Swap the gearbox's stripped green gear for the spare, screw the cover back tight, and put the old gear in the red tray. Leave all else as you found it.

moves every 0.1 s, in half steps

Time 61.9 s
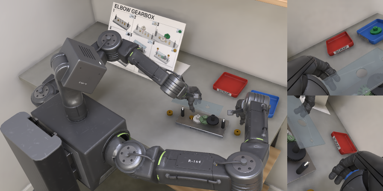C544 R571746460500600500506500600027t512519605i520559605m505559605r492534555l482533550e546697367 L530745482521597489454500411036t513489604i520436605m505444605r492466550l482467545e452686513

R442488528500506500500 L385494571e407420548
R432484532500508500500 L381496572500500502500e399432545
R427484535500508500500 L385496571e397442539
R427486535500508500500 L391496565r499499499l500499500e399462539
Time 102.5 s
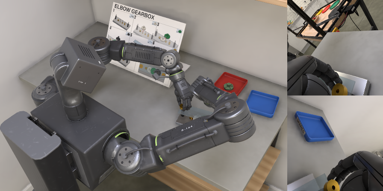C544 R558752467500600500600500497021t512522605i521554605m506556606r492536547l482535543e545678398 L520752487502600499453502588021t514478605i520444605m505445606r492464547l482464543e439704527

R498498498498450500500t501499500i500503500m500502500e500496464 L496500500500448502500t499501500i500498500m500498500
R496498498500414500500t501498500i500503500m500502500e513532419 L496500500502414502500t500502500i500497500m500497500
R496498500500394502500t500497500i500503500m500504500e521572391 L498498500500394500500t500503500i500497500m500497500
R496498498502386500500i500503500m500503500r500500501l500500501e520598387 L498496498500388498500t500502500
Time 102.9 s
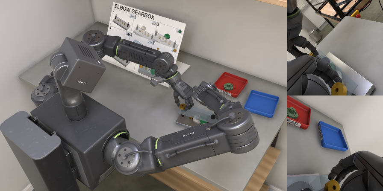C544 R558752467500600500595500532025t513520605i521557605m506558606r492536547l482535543e547682387 L520752487501600501425500566025t514480605i520442605m505442605r492464547l482464543e435695529

R500498496502388500500t500499500e509590400 L496496496498390498500r500501502l500501501e506406470
R502498494502386500500r500499503l500499503 L496498498498386500500r500502505l500502504e520444469
R502498498502380500500i499500500m500499500r500499504 L498498500498380498500t499500500r500501504l501503504
R500498500504376500500t499501500r500499503l501498504 L500498502500376498500l501501504
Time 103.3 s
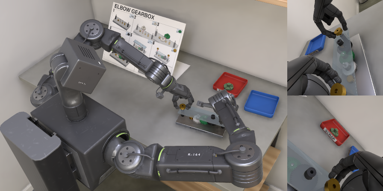C544 R558752466499600498542502591029t513518605i521560605m506560606r492535550l482534545e547694372 L520752487499600500400499492028t513481605i520440605m506441605r492466551l482467546e437682524

R502496500504376500500 L500496500500374498500r500500502l500500503e564484444
R502496500504376500500m499500500r500500502l500499503 L500498498500374498500e573476425
R500496502504376502500 L498498498502374498500r500500502
R496496502504374502500 L498498500502374500500l500500501e574484409
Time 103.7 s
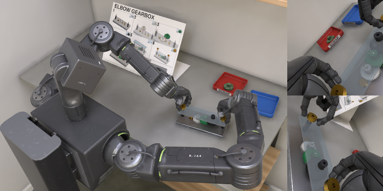C544 R558752466501600499467502595028t512519605i520559605m505560606r492534553l482532549e549698375 L520752487501600499435500424028t513481605i520440605m506441605r492466553l482467549e448679513

R496496504502378502500t500503500i500497500m500496500r500499503l500500501e514510589 L496498500500378502500t500496500i500503500m500503500r500500503l501501501e570470388
R494496504502396502500t500506500i500495500m500494500 L496496498500398500500t500494500i500505500m500506500e556460385
R494496502502420502500i500495500m500494500 L496496496502422500500t500499500i500505500e541470400
R494496500500454502500t500505500i500499500m500494500 L496494498502452500500i500505500m500506500
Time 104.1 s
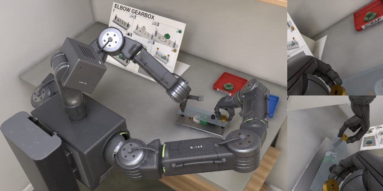C544 R558752467500600500419500559022t513522605i520557606m505556606r492533555l482532550e551699389 L520752487501600499489499401023t512479605i520444605m506444606r492466555l482468550e458673494

Rt500505498i500498499m500497498 Li500505500m500501499
R496498500498494500500t501513496i499494498m500494497r500500498l501501498 Li500506500
Rt501516495i499493498m500493496 Lt501494499i499502499m499505498
Rr500500497 Lt501487497i499505498m499509498r500500498l500499499
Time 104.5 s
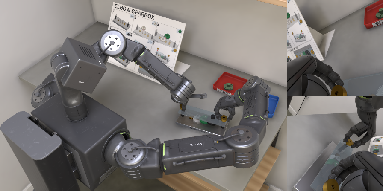C544 R558752467499600500411500546019t513523604i520555605m505554605r492533554l482533548e551699391 L520752487501600500504500400021t512480605i521448606m505445606r492466555l482468550e459672491

R496498500500508500500t500516495i499493498l500500498 L496500498500508500500t502482495i498508496m499511496l500500498
R496498500500544500500r500500498 L496500498500542502500t501485496i499508497m500510496r500500497e483508539
R496498498500584498500m500493497r500500498l500500498 L496500498500582502500l501500498e464526588
R498496500500610498500t501517495m500492497r500500498l500500498 L496498496500610500500t501484495i498509497m500510496r500500498l501500498e448552625
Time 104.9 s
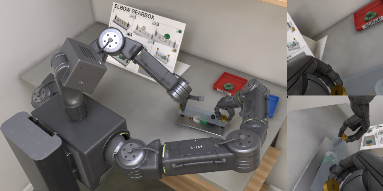C544 R558752467500600499425500566018t512524604i520555605m505555605r492533552l482533546e551699386 L520752487499600500481500402018t513478604i521448605m505446606r492466553l482467548e457673498

R498496500500620500500i499492498m500491497r500500498 L496498498498620498500t501482494i498510497m500511495r500500498e436554624
R498498500502622500500t503519494i499491498m500490496r500500498l500501498 L498498498498622498500t501480494i498511497m499512495r500500498l500500498
R498496498502622500500t503521493r500500498e483470449 L496498498500624498500i498511496r499500498l500500498
R496498498502622500500m499490496r499501498e490480473 L496498498500624498500t500480494r499500498
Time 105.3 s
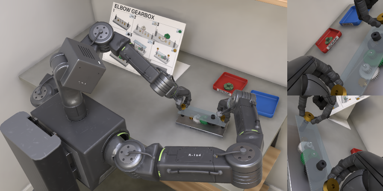C544 R558752467500600498490502600018t512524604i521555605m506555605r492533549l482534544e548695373 L520752487500600500419500441018t513477604i520448605m504446606r492466550l483467545e445680517

R496498500502622500500i497490497l500501499 L496500498500624500500r500500498l500499498
R496496502502618500500m499489496 L496498498498620500500
R498496502502616498500 L496498500498616498500
R498496500502614498500r500501499 L496498500498612498500r500499499l500499499
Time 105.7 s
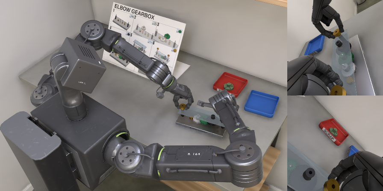C544 R558752466499600499552501585018t512524604i520555605m504554605r491534548l482535543e548693373 L520752486498600501400498504017t512477604i520448605m504446606r492466548l482466544e436684526

R498496500500614498500e506466585 L496498500498610498500
R498498500498616498500e501450604 L496498500498614498500
R498498500496618498500t502519493i499490497m500490496r500501500e486424623 L496498500496618498500t501481494i499509497l500499500
R500496500496598498500t501509497i500495498m500495498e479428611 L496498500496598498500t500490498i499504499m501505498
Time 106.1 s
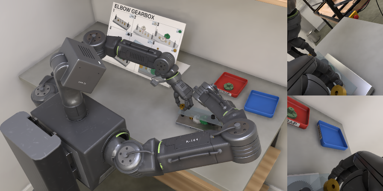C544 R558752467499600501598501522018t512524604i520555605m504554605r492535547l482535543e548685389 L520752486500600502433499574018t512478605i520448605m504447605r492465548l482465543e437700529

R500496498498562498500t501500500i500501500m500501500r500499500 L498498500496562498500t499500500i499500500m500499500l500501500
R498496498498516498500t501500500r500499500e486470529 L498498500498514500500t499501500i500499500l500501500
R498498498498476500500t501500500i499503500m500502500 L498498498500474500500t499501500i500499500m499499500
R498498498498438500500t501499500i500503500m500502500e501500456 L498500500500436500500t499501500i500498500m500498500
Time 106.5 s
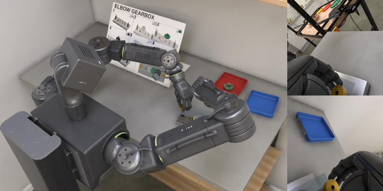C544 R558752467500600501600500499022t512521605i520556605m504555606r492534547l482535543e545678396 L520752486501600500451500587021t512480605i520447605m504445606r492465548l482466543e439704528

R498498500498406500500t500498500i500504500m500504500e514536415 L498498500500406500500t500503500i500497500m500497500
R496498500500390500500t500497500i500502500e517568395 L498498500500390500500t500504500i500497500m500497500
R498500498502388500500i500501500e515590395 L498496498498388498500t500502500
R500498496502388500500t500499500r500500502l500500502e506582408 L496498498498390498500i500498500m500498500r500500502l500500501e508418470
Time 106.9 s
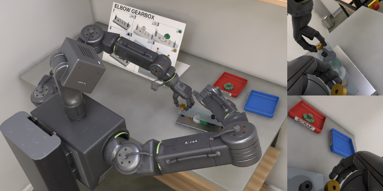C544 R557752467499600499580501560028t513519605i520560605m504559606r492534547l482535543e548687380 L520752487500600501408499539028t512483605i520443605m504442606r492465548l482466543e434688528

R502498496502384500500m501500500r500500504l500498504 L496498498498386500500t501498500i500498500m501498500r500501503l500501503
R500498498502378500500r500499504l500499503 L498498500498380498500l501501505
R500498500504376500500l501499504 L500496502500376498500r500501505
R500498500504376500500r500500502l501499503 L500496502500374498500i500499500l500500503e568484438
